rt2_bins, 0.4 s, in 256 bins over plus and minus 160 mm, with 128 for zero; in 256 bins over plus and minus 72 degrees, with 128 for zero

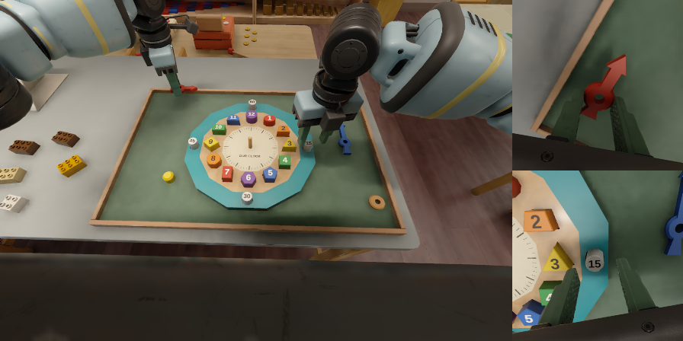R 503 -120 69, 1 0 -100, 20 -98 0, 42. L 689 238 61, 0 0 -100, -94 -33 0, 31. Base. Head 1 60. Camera 214 2 421, 50 1 -87, 2 -100 0

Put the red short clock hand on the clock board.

0 81 77 130 128 128 176 144 83 75 149 128 128 108 195 128 128 128 128 128
